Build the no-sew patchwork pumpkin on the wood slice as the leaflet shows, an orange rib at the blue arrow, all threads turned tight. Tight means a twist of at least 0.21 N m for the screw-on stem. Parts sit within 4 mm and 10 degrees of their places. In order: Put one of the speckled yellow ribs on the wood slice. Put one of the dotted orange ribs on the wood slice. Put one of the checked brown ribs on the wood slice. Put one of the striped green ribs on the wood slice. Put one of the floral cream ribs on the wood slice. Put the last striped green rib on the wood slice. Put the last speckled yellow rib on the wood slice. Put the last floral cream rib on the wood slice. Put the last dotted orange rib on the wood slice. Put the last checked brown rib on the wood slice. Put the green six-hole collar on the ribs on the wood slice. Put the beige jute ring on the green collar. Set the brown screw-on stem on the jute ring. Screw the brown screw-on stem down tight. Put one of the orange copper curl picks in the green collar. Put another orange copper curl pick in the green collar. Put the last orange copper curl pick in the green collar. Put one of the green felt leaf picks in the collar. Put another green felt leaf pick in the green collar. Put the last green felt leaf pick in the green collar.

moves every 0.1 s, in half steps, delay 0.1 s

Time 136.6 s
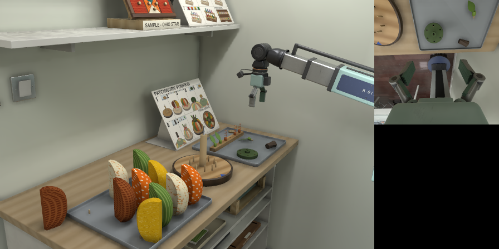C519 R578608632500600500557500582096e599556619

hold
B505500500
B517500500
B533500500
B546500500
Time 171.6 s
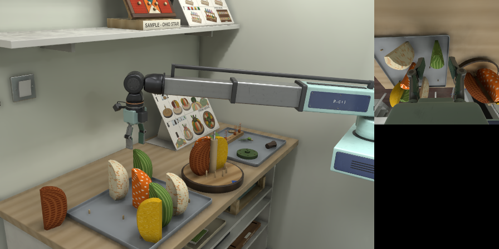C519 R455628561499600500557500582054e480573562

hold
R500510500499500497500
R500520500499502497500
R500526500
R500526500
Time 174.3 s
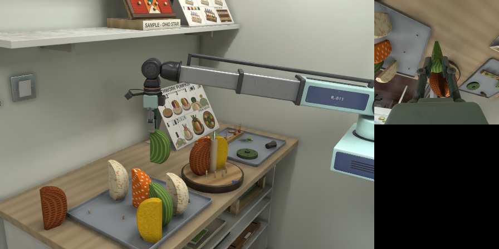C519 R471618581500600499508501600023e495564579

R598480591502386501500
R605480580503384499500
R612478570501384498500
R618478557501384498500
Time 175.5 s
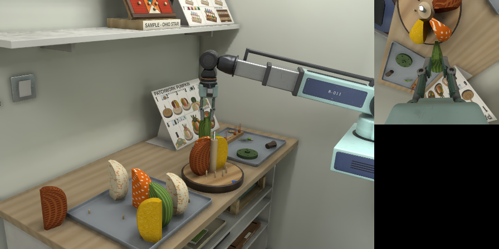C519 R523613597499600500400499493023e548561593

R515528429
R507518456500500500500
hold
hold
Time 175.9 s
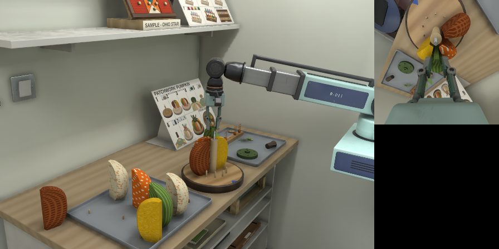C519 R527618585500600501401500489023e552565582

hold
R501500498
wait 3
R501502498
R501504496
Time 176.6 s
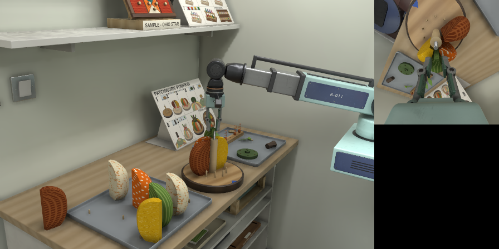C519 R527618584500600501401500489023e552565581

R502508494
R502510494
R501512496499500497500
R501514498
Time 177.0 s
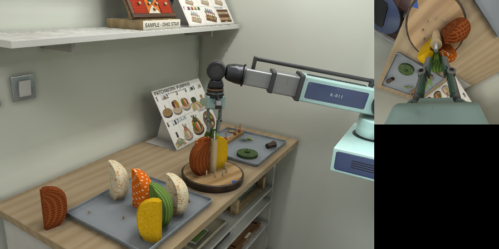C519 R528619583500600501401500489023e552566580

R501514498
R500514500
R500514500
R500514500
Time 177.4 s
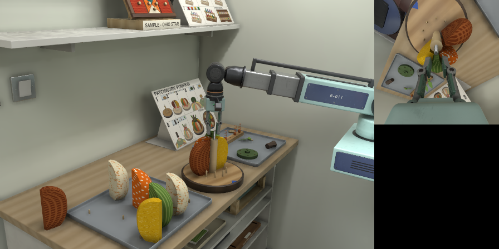C519 R528622583500600500401500489023e552568580

R500514500
R500514500
R500512500500500500510
R500508500500500500508
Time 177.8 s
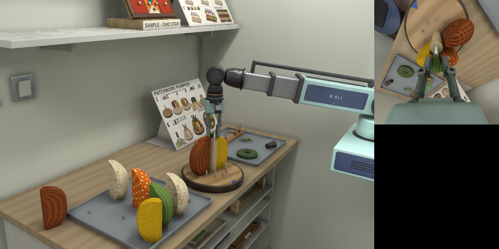C519 R528624583500600500401500489023e552570580

hold
hold
hold
hold
R500480500
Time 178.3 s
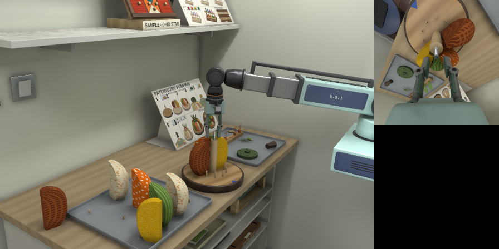C519 R528625583500600500401500489032e552571580

R499458497
R493434487500496500500
R484424470500492500522
R468438440500480500500
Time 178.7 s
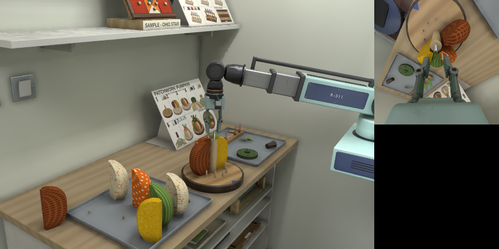C519 R527618582500600500401500488032e552566580

R452462412500470500500
R437490386500460500500
R428506373500454500500
R424514366500450500500
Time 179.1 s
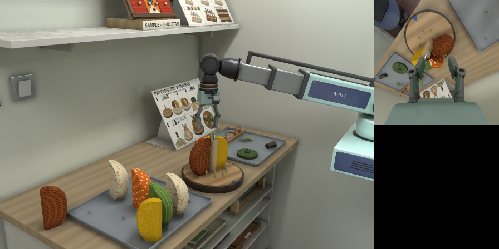C519 R519612568500600500404500472054e545560570

R423518361500448500500
R422520359499448502500
R422520359497448501500
R424518359497448501500
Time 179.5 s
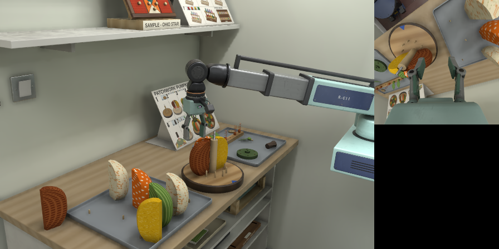C519 R507615546500600501416501446054e533562551

R423518361498450499500
R426518366500452500500
R431520376500458500500
R445534399499466502500
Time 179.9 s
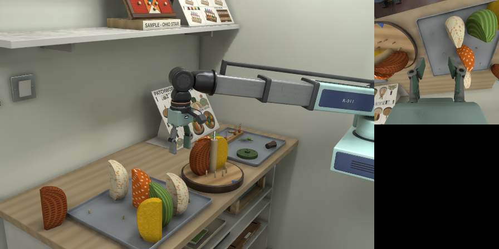C519 R495618524500600501434501425054e520564532

R460548425499476502500
R476554455
R488550477
R494534492
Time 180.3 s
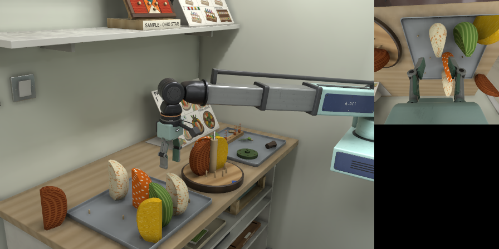C519 R488625513500600501444500417054e513569520

R499520497
hold
R500502500
hold
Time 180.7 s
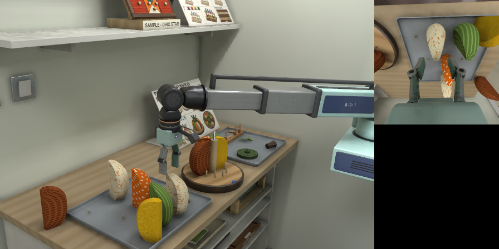C519 R488628512499600500444500417054e512573519

hold
R500510500498502499500
R500518500499502497500
R500524500
R500524500
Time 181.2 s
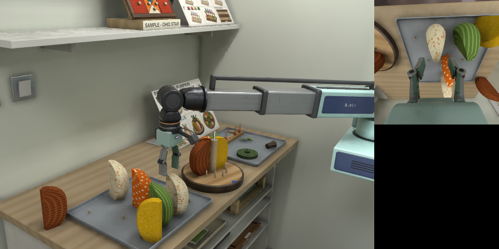C519 R488630512500600500444500417054e512574519

R500518500
hold
hold
R500500500500500500460
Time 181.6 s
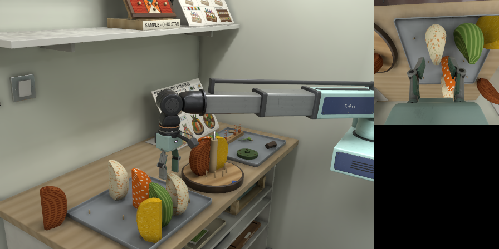C519 R488633512501600500444500417054e512577519

R500500500500500500460
R500500500500500500460
R500500500500500500460
R500500500500500500464
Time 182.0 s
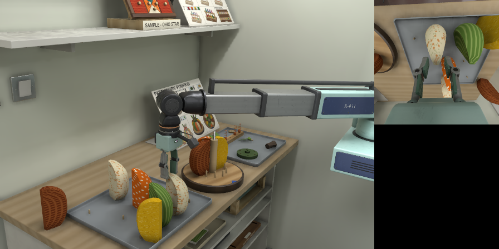C519 R488633512500600500444500417025e512577519

hold
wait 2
R500478500
R501456503500502500500
R503434518500506500500
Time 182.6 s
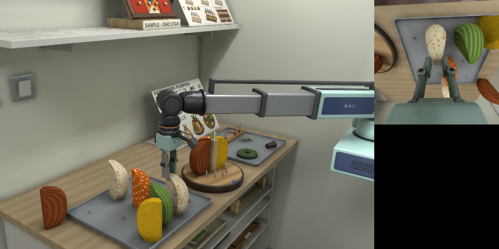C519 R488632512501600500444500417023e512576519

R505428537500514500500
R508440561500540500500
R510458576500568500500
R511474585500592500500
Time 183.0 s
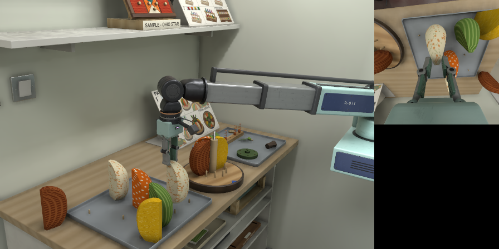C519 R489622517500600500437500422023e512567523

R511482585500604500500
R510484583500610500500
R511484581500612500500
R511484581500614500500
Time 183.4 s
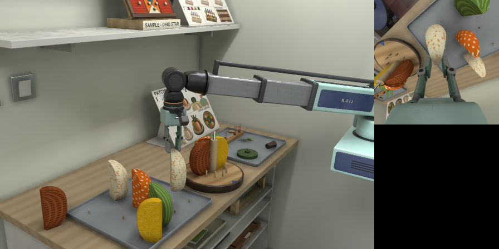C519 R490618530500600499406500465023e515564535

R511484581501614498500
R510484583503614499500
R511484581503614499500
R510484583502614501500
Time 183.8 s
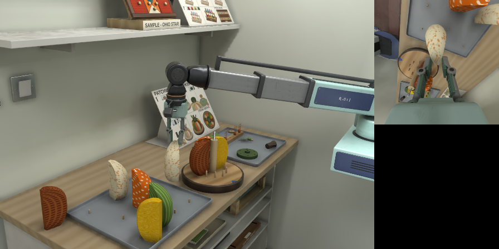C519 R492615543500600499404500527023e517562547

R511484581500614500500
R511486581500614500500
R513486581500614500500
R515486582500614500500
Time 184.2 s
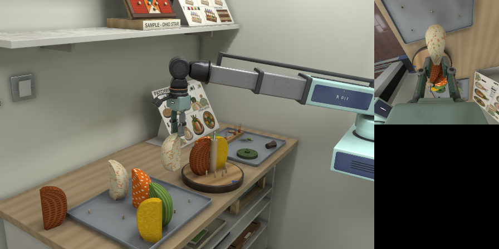C519 R494613556500600500438500578023e519560558

R519486581500612500500
R536490588500602500500
R556498589502588501500
R581512571502560501500
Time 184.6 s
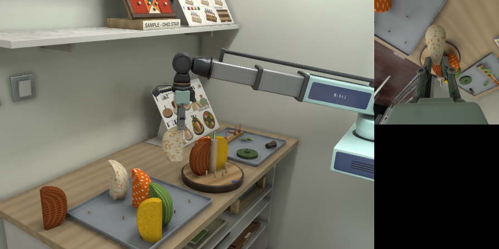C519 R497611569500600500494500600023e522558569

R595522546
R586526518
R570524505
R542516498
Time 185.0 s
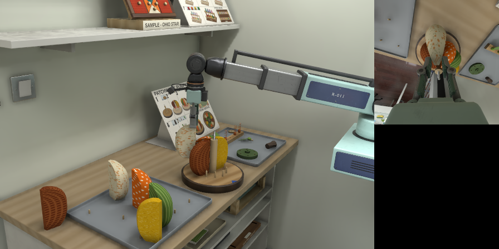C519 R510613578499600500520500598023e535561576

hold
hold
hold
hold
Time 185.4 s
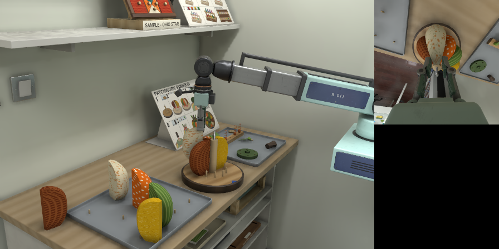C519 R515615578499600501520499598023e540562576

R516506496498502499500
R527512494
R531520493499502497500
R527522494499502497500
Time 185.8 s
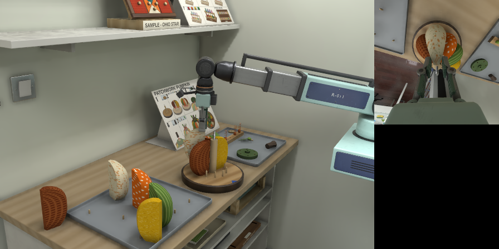C519 R518616578500600500521500598023e542563576

R518518497
R509510499
hold
hold
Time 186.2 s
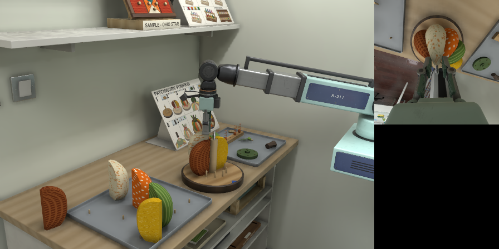C519 R521619577501600500522500598023e545566576

hold
R500502500
R500506500
R500510500
R500514500
R500514500
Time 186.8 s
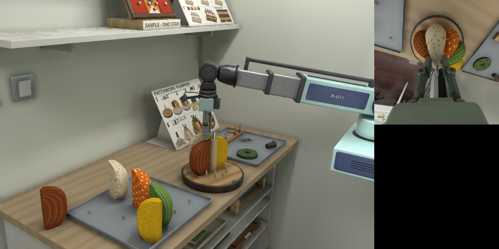C519 R521620577501600500522500598023e545566576

R500514500
R500514500
R500514500
R500516500
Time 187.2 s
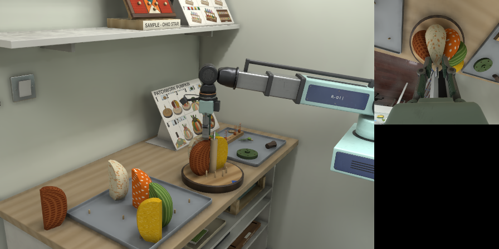C519 R521622577501600500522500598023e545568576

R500516500
R500512500500500500510
R500508500500500500508
hold
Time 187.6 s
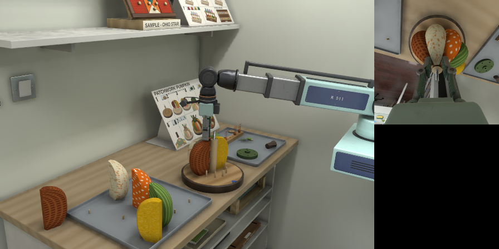C519 R521625577501600500522500598031e545570576

hold
hold
hold
R500480500
R499462497
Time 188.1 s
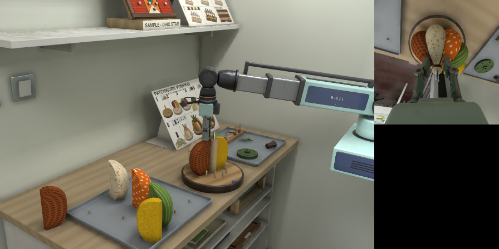C519 R521625577501600500522500598032e545571576

R493450483
R483454466500502500522
R468470436500506500500
R453486408500510500500
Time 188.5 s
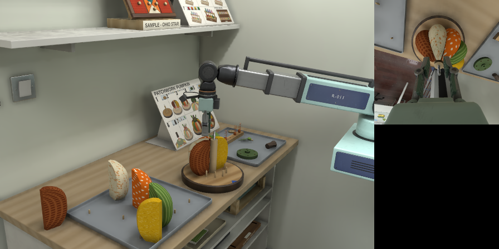C519 R520618575501600500522500598032e544565574

R440498383500514500500
R434504369500518500500
R430506361500520500500
R428506359499520502500
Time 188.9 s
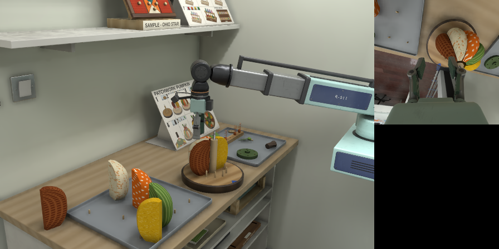C519 R511617559501600500528500596054e536564560

R428506359499520502500
R429504357499520502500
R429504357500520500500
R427506356500522500500
